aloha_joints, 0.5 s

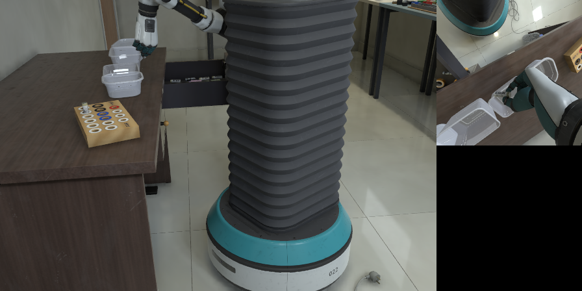R joints 0 11 123 -1 -112 -82, 328 -355 840, 5 -75 -66, 21 66 -72, 2, tips 15 35 124, 16 59 125, 7 45 63, -10 42 56, -22 42 51. Torso joints 343. Base. Camera 977 961 1141, -53 -73 -42, -80 60 -3
[0.001, 0.189, 2.154, -0.022, -1.954, -1.437, 0.02, 0.015, 0.035, 0.124, 0.016, 0.059, 0.125, 0.007, 0.045, 0.063, -0.010, 0.042, 0.056, -0.022, 0.042, 0.051, 0.343, 0.000, 0.000, 0.000]

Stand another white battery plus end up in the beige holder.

[0.337, 0.161, 1.927, 0.376, -1.912, -1.415, 0.00, 0.016, 0.047, 0.120, 0.017, 0.049, 0.121, 0.007, 0.045, 0.064, -0.010, 0.042, 0.057, -0.021, 0.042, 0.050, 0.343, 0.000, 0.000, 0.000]
